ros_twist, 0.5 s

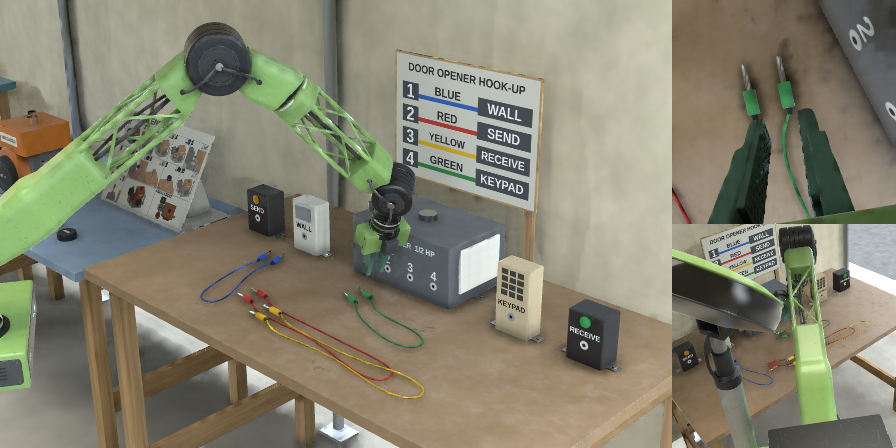R 929 44 877, -10 36 -93, 96 28 0, 24. Base. Camera 387 -2067 1880, 20 90 -38, 98 -22 -2

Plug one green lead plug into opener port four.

twist: {linear: {x: -0.009, y: 0.035, z: -0.109}, angular: {x: -0.02, y: 0.00, z: -0.06}}
gripper: {position: 0.024}
cmd_vel: {linear: {x: 0.000, y: 0.000}, angular: {z: 0.000}}
